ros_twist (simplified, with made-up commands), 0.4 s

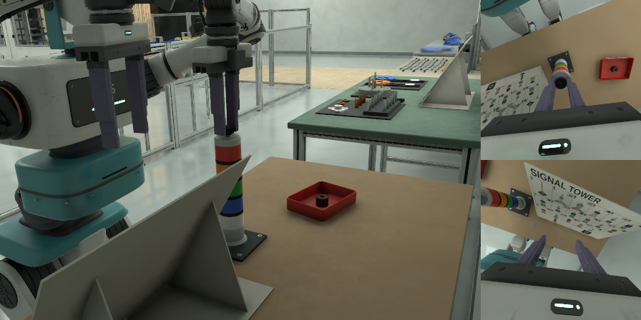R 366 -190 1088, 0 0 -100, 17 -99 0, 76. L 401 67 1036, 0 0 -100, 22 98 0, 29. Base. Camera 837 -693 1265, -45 83 -33, 89 46 -4

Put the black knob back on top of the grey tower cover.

right_twist: {linear: {x: 0.000, y: 0.000, z: 0.000}, angular: {x: 0.00, y: 0.00, z: 0.00}}
right_gripper: {position: 0.076}
left_twist: {linear: {x: 0.000, y: 0.000, z: 0.000}, angular: {x: 0.01, y: 0.01, z: -0.94}}
left_gripper: {position: 0.044}
cmd_vel: {linear: {x: 0.000, y: 0.000}, angular: {z: 0.000}}
